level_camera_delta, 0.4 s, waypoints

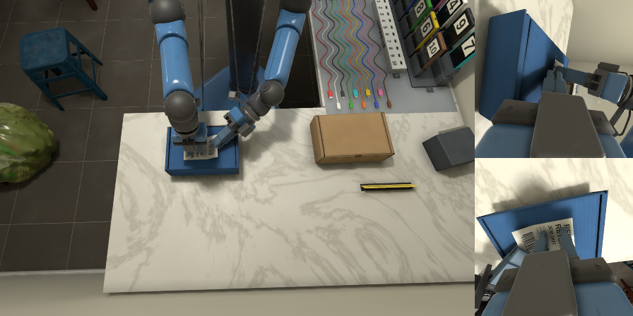R -139 770 276, 1 99 -14, -100 0 -2, 28. L -68 763 296, -74 41 -54, -48 -88 -1, 5. Base. Camera 857, -1 95 31, 100 1 0

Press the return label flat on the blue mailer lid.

R500506500499500500501 L501499500501500501507
